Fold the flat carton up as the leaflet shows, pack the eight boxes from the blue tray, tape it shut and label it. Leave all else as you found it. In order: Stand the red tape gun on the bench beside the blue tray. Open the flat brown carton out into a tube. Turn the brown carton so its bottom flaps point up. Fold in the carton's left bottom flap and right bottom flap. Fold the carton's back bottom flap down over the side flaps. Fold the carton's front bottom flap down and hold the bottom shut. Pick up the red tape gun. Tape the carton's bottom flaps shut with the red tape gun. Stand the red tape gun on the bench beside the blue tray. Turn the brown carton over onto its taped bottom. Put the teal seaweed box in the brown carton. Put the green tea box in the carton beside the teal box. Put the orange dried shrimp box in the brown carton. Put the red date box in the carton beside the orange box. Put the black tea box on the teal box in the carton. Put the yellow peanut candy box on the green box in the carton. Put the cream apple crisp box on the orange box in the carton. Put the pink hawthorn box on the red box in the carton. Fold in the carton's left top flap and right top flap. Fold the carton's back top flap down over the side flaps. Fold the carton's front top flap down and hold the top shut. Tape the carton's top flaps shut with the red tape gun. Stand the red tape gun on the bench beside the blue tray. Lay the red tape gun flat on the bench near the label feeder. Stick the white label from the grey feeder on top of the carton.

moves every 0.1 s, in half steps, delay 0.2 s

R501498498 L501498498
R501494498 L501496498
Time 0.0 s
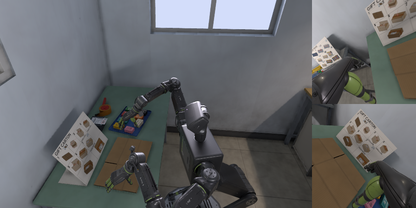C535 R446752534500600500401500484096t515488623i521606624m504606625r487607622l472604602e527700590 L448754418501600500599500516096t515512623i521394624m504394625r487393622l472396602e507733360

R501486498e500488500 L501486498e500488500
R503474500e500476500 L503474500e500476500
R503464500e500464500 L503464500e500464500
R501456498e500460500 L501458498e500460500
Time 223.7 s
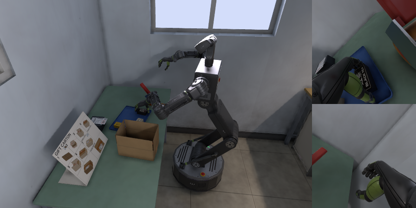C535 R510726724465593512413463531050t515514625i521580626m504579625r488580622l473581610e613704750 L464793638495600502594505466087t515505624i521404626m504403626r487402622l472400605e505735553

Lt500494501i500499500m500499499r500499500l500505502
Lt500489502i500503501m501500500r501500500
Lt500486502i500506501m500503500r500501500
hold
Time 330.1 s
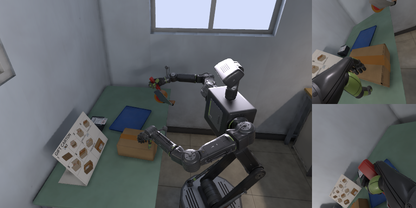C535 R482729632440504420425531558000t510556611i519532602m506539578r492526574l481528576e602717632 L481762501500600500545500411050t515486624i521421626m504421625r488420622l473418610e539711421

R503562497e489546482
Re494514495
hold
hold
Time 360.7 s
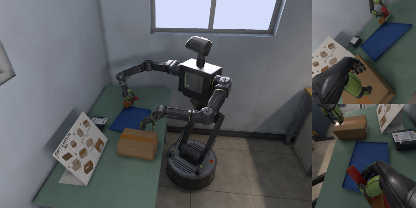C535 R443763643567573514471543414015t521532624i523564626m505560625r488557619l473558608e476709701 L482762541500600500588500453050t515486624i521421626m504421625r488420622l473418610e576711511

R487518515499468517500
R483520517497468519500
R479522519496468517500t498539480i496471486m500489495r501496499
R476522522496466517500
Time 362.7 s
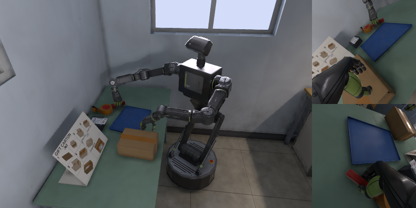C535 R405791663485596524551528418017t515529624i521561625m504560624r488558620l473558608e468724680 L482762541500600500588500453050t515486624i521421626m504421625r488420622l473418610e576711511

Rt499513497i498494498m500498500r500499500
Rt500499500i499502500m500501500r500501500l500501500
Rt500498499i500504500m499504500r499504500l500504500
Rt500497499i501506500m500506500r500506500l500506500
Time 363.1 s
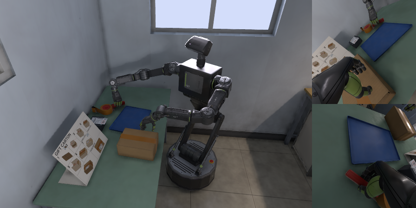C535 R405791663485596523550528418018t515527625i521560625m504560624r488558620l473558608e468724680 L482762541500600500588500453050t515486624i521421626m504421625r488420622l473418610e576711511

Rt500487499i500518500m500517501r500513501l499514501
Ri500514500m500514501r500514502l499517501
Rt500493500m500510501r500513502
Rl500508500
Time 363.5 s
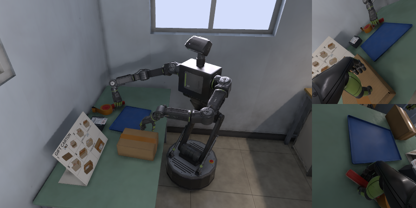C535 R405792663485596525551529419038t515519624i522572625m504571625r488567620l473568609e468724680 L482762541500600500588500453050t515486624i521421626m504421625r488420622l473418610e576711511

Rt500502500r500504500
hold
hold
hold
hold
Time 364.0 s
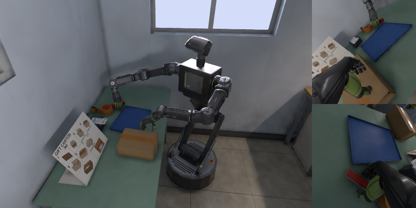C535 R405792663485596525550529419047t515516624i521578625m504577625r488578621l473579609e468724680 L482762541500600500588500453050t515486624i521421626m504421625r488420622l473418610e576711511

R504490501
R504472501
R504454498
R506446500
R506444500
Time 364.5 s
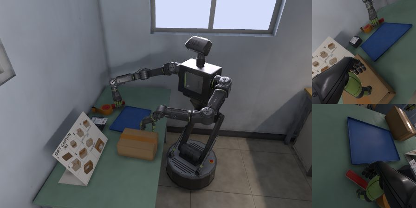C535 R405787663485596525550529419047t515516624i521578625m504577625r488578621l473579609e469722682 L482762541500600500588500453050t515486624i521421626m504421625r488420622l473418610e576711511

R504444501
R504448501
R504468501
hold
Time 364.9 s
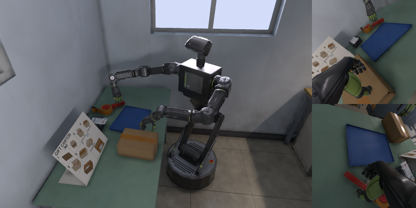C535 R405776663485596525550529419047t515516624i521578625m504577625r488578621l473579609e469718686 L482762541500600500588500453050t515486624i521421626m504421625r488420622l473418610e576711511

hold
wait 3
R506494500
hold
hold
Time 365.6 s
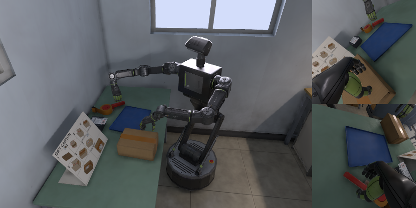C535 R405775663485596525550529419047t515516624i521578625m504577625r488578621l473579609e469717686 L482762541500600500588500453050t515486624i521421626m504421625r488420622l473418610e576711511

hold
R504498501497514500500t500503500i500499500m500499500r500499500
R503498500492530501500t501509500i500496500m500498500
R502498501490536502500t500503500i500499500m500499500
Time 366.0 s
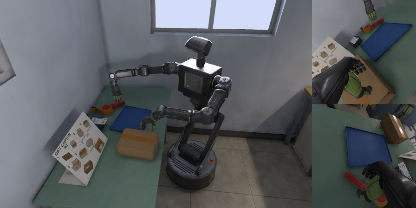C535 R405774663485596525549529418047t515516624i521578625m504577625r488578621l473579609e469717687 L482762541500600500588500453050t515486624i521421626m504421625r488420622l473418610e576711511

R502498501490536502500t500499500
R502496501492536501500m500501500e515490526
R503496500492536501500
R502498501490536502500
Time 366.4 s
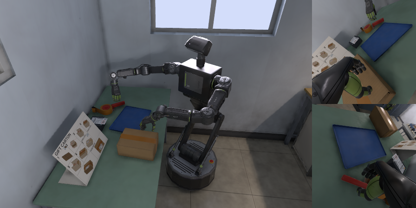C535 R405775663491597522525523406042t515519624i521576625m504576625r488577621l473579609e472716693 L482762541500600500588500453050t515486624i521421626m504421625r488420622l473418610e576712511

R503498503489536501500
R503498503489534501500
R503498500492534501500
R503498500492536501500
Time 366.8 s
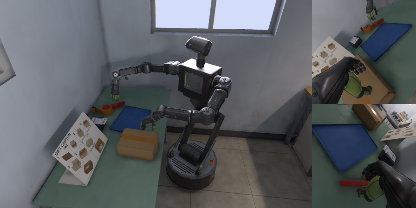C535 R405775664496599517498517401044t515518624i521576625m504576625r488577621l473579609e476714698 L482762541500600500588500453050t515486624i521421626m504421625r488420622l473418610e576712511

R503498503490536502500
R503498503490536502500
R503498503492534501500
R504498501492534501500
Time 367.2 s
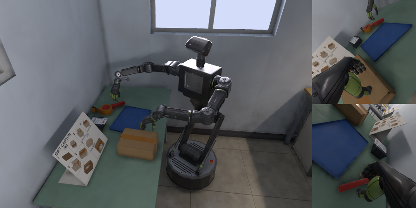C535 R405775664498599511472510405044t515518624i521576625m504576625r488577621l473579609e481717703 L482762541500600500588500453050t515486624i521421626m504421625r488420622l473418610e576712511

R503498500492536501500
R502498501492536501500
R502498501492536501500e524508515
R503498500493536502500
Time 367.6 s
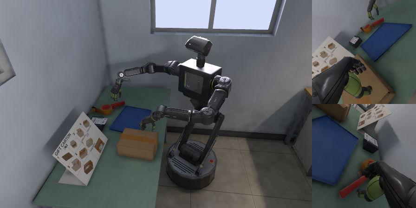C535 R404775664500600504447504415044t515518624i521576625m504576625r488577621l473579609e487721706 L482762541500600500588500453050t515486624i521421626m504421625r488420622l473418610e576712511

R503498500494536500500
R503498500497536500500
R503498500499536502500
R503498500500536500500
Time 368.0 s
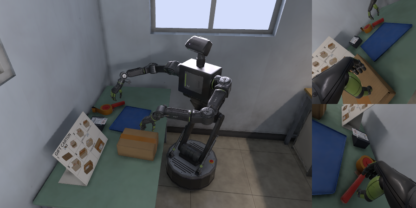C535 R404776664500600500426500433044t515518624i521576625m504576625r488577621l473579609e491722709 L482762541500600500588500453050t515486624i521421626m504421625r488420622l473418610e576712511

R503498500500536500500
R503498500500536500500
R503498500500536500500
R501498498500538500500
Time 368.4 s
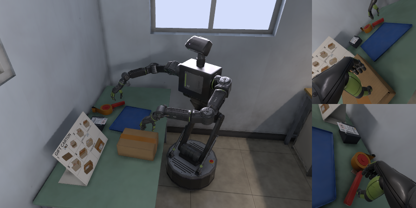C535 R404776664500600500410500456044t515518624i521576625m504576625r488577621l473579609e493723710 L482762541500600500588500453050t515486624i521421626m504421625r488420622l473418610e576712511

R503500500500538500500e495502496
R503498500499536502500
R503498500497536500500
R502498501498538499500
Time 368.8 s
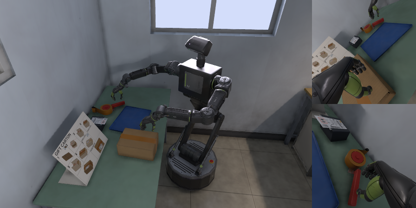C535 R404776664500600501402500482044t515518624i521576625m504576625r488577621l473579609e493724709 L482762541500600500588500453050t515486624i521421626m504421625r488420622l473418610e576712511

R500498500500538500500
R501498498500536500500
R503498500500536500500
R502498501500536500500e480496486
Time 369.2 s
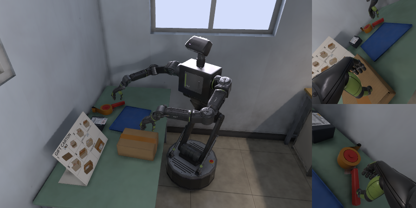C535 R404777664500600500401500511044t515518624i521576625m504576625r488577621l473579609e490726707 L482762541500600500588500453050t515486624i521421626m504421625r488420622l473418610e576712511

R502498501500536500500
R502498501500536500500
R502498501500538500500
R502498501500538500500
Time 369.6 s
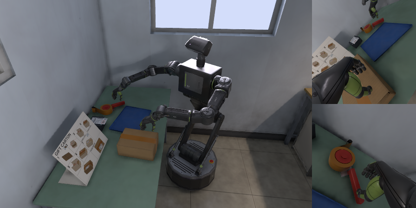C535 R404777664500600500407500537044t515518624i521576625m504576625r488577621l473579609e486726703 L482762541500600500588500453050t515486624i521421626m504421625r488420622l473418610e576712511

R502498501500536500500
R502498501500536500500
R503500500500536500500
R501498498500536500500
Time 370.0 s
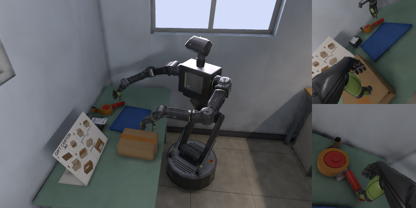C535 R403777664500600500421500562044t515518624i521576625m504576625r488577621l473579609e482728698 L482762541500600500588500453050t515486624i521421626m504421625r488420622l473418610e576712511

R502498501500536500500
R502498501500536500500
R502500501500534500500
R502498501500522500500
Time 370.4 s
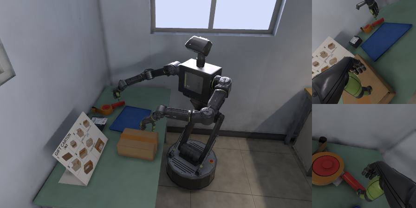C535 R403778664500600500442500581044t515518624i521576625m504576625r488577621l473579609e479731691 L482762541500600500588500453050t515486624i521421626m504421625r488420622l473418610e576712511

hold
hold
hold
hold
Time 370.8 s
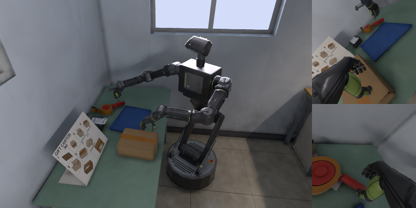C535 R403778664500600500453500588044t515518624i521576625m504576625r488577621l473579609e477733688 L482762541500600500588500453050t515486624i521421626m504421625r488420622l473418610e576712511

hold
R500496500
hold
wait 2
R503530497
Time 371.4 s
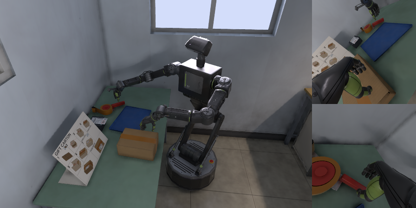C535 R403778664500600500453500588044t515518624i521576625m504576625r488577621l473579609e477732688 L482762541500600500588500453050t515486624i521421626m504421625r488420622l473418610e576712511

R504562493
R504568493e509524484
R503552497499500502500e505514488
R503528500
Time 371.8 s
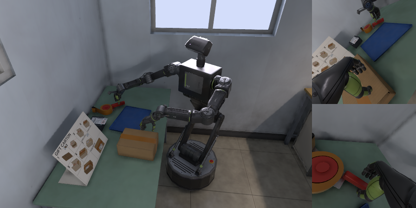C535 R403788663500600500453500588044t515518624i521577625m504576625r488577621l473579609e478736685 L482762541500600500588500453050t515486624i521421626m504421625r488420622l473418610e576712511

hold
hold
hold
Rt500505500i500496500m500495500r500495500l500496500
hold
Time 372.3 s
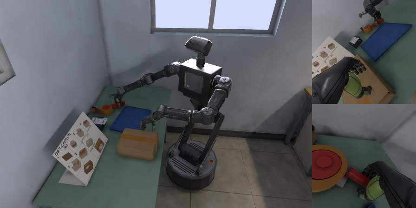C535 R403792663500600500453500588044t515518624i521577625m504576625r488577621l473579609e479737685 L482762541500600500588500453050t515486624i521421626m504421625r488420622l473418610e576711511

Ri500496500m500495500r500495500
Rt500504500i500496500m500495500r500495500l500496500
Rm500495500r500495500
Rt500503500i500496500m500495500r500495500l500496500
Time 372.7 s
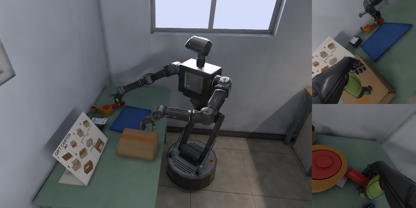C535 R403792663500600500453500588034t515522624i521572625m504571625r488571621l473575609e479737685 L482762541500600500588500453050t515486624i521421626m504421625r488420622l473418610e576711511

Rt500503500i500497500m500495500r500495500l500496500
Rt500503500i500497500m500501500r500495500l500496500
Rt500504500i500497500r500495500l500495500
Rt500504500i500497500r500495500l500495500
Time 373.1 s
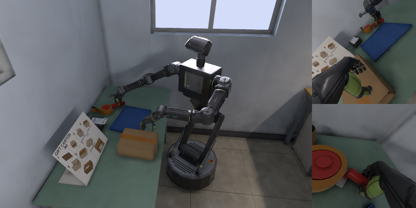C535 R403792663500600500453500588026t515526624i521568625m504566625r488565622l473570609e479737685 L482762541500600500588500453050t515486624i521421626m504421625r488420622l473418610e576711511

Rt500504500i500496500r499500500l500495500
Rt500499500r500501500l500494500
Ri500496500l500494500
Rt500507498i499498499m500498499r501499500l499500500
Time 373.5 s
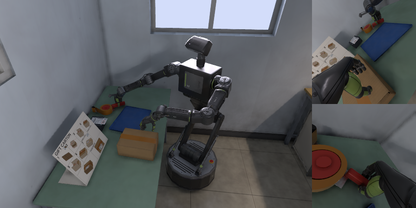C535 R403792663500600500453500588023t515529624i521564625m504569625r487563622l473564610e479737685 L482762541500600500588500453050t515486624i521421626m504421625r488420622l473418610e576711511

Rt502526491i499489496m501493497r500497499l500502500
Rt505541481i499481492m501489496r500494498
Rt506542478i499476490m501489496r500493498
Ri499475489r501492497l500499500
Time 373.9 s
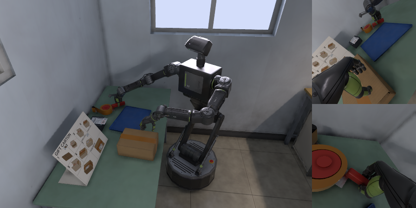C535 R403792663500600500453500588017t515532623i521564625m504564624r487563622l473564610e479737685 L482762541500600500588500453050t515486624i521421626m504421625r488420622l473418610e576711511

Rm500491497
hold
R502494501
hold
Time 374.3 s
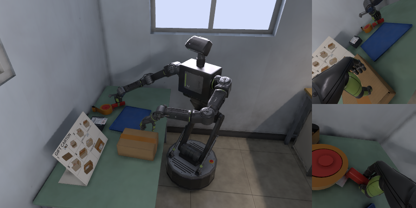C535 R403792663500600500452500588016t515533623i517564624m504564624r487562621l473563610e479737685 L482762541500600500588500453050t515486624i521421626m504421625r488420622l473418610e576711511

hold
hold
hold
hold
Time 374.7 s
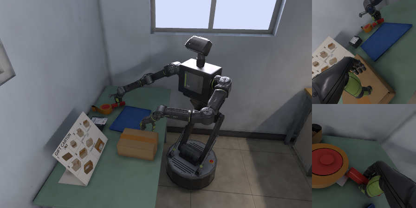C535 R403792663500600500452500588016t515533623i517564624m504563624r487562621l473563610e479737685 L482762541500600500588500453050t515486624i521421626m504421625r488420622l473418610e576711511

R500496503500498500500
R490496512500484500500t505540479i503474489r501495498
R479498522500470500500
R474498525500464500500
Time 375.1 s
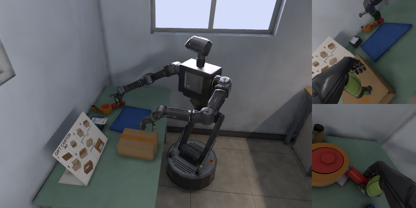C535 R402792664500600500448500585015t516533623i517564625m504563624r488561621l473563610e479736686 L482762541500600500588500453050t515486624i521421626m504421625r488420622l473418610e576711511

R471496522500464500500
R468496520502462501500t502539478i502473488r500496499
R466496518502462501500
R466496516500462500500
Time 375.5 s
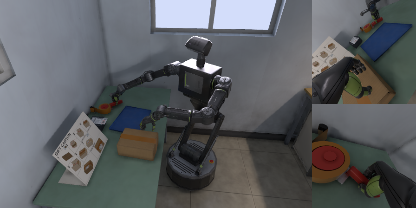C535 R395792669500600500426500568015t517534623i518565625m504563624r488560621l473563610e480732691 L482762541500600500588500453050t515486624i521421626m504421625r488420622l473418610e576711511

R466496513500464500500
R463496510500464503500
R462496507500462503500t501538479i503471487m501491496r500496499
R462496505502462501500
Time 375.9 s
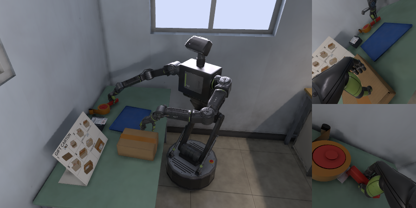C535 R386792672500600500411500545015t517534623i517565625m504563624r488560621l473563610e478729692 L482762541500600500588500453050t515486624i521421626m504421625r488420622l473418610e576711511

R461494503502462501500
R462494499500462500500
R463494497500464500500
R463496495502464501500t500538479r501496499
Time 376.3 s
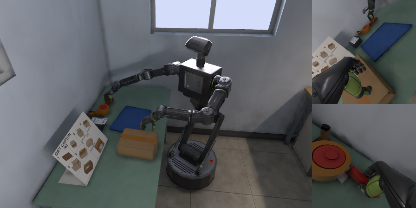C535 R377792673500600500402500518015t517534623i518565625m504563624r487560621l473563610e474728688 L482762541500600500588500453050t515486624i521421626m504421625r488420622l473418610e576712511

R465496494502464501500
R481496494502476501500
R498496496
Rt499538479i502471487
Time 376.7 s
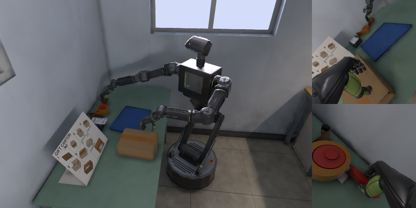C535 R369793672500600499400500495015t517534623i518565625m504563624r488560621l473563610e468727676 L482762541500600500588500453050t515486624i521421626m504421625r488420622l473418610e576711511

hold
hold
Rt498538479i500472488m500491496
R508496499
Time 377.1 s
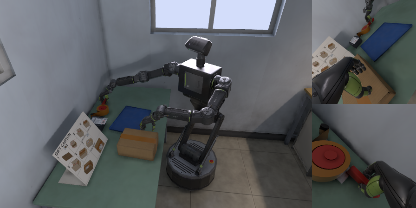C535 R369793672500600500400500494015t517534623i520565625m504563624r488560622l473563610e468727676 L482762541500600500588500453050t515486624i521421626m504421625r488420622l473418610e576711511

R510494498
hold
hold
hold
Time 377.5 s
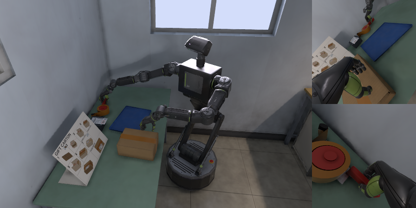C535 R370793672500600500400500494015t516534623i518565625m504563624r488560622l473563610e468727677 L482762541500600500588500453050t515486624i521421626m504421625r488420622l473418610e576711511

hold
Rt498521492i501484495m500495498r500497499
Rt501500500i500499500m500499500r500499500
Rt500498500i500502500m500502500r500502500l500502500
Rt500497500i500504500m500504500r500505500l500505500
Rt499488500i500511500m500512501r500512500l499513500
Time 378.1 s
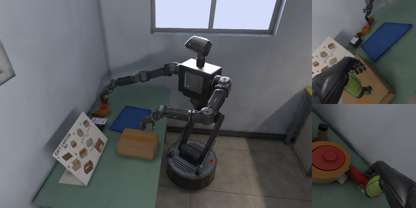C535 R370792672500600500400500494019t517531624i518566625m503564624r488561622l473563610e468727677 L482762541500600500588500453050t515486624i521421626m504421625r488420622l473418610e576711511

Rt499482500i501515500m500514501r500512500l499515500
R504496501t499487500i502509500m501509501r500512500l500512500
Rt499494500i502502500
hold
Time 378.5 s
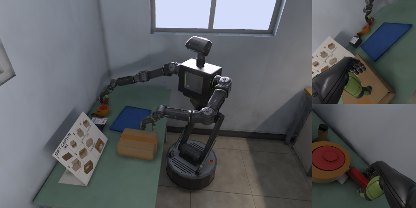C535 R370792672500600500400500494047t515516624i519580625m504577625r488574622l472578610e468727677 L482762541500600500588500453050t515486624i521421626m504421625r488420622l473418610e576711511

Ri501498500
hold
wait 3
R506482500
R506462500
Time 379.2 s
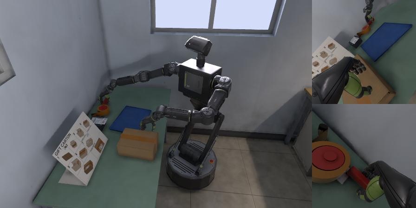C535 R370792672500600500400500494046t515516624i521577625m504577625r487578622l473580610e468727677 L482762541500600500588500453050t515486624i521421626m504421625r488420622l473418610e576711511

R506446500
R506442500
R506442500
R506444500
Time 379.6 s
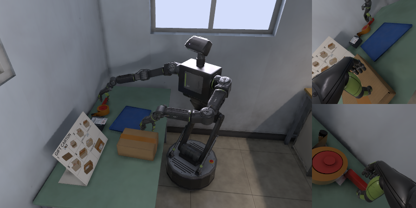C535 R370783672500600500400500494046t515516624i521577625m504577625r487578622l473580610e469724682 L482762541500600500588500453050t515486624i521421626m504421625r488420622l473418610e576711511

R504458501
R504478501
R504492498
hold
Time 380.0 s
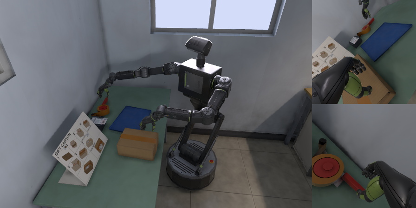C535 R370775672500600500400500494046t515516624i521577625m504577625r487578622l473580610e470721686 L482762541500600500588500453050t515486624i521421626m504421625r488420622l473418610e576711511

hold
hold
R504496501
R503498503
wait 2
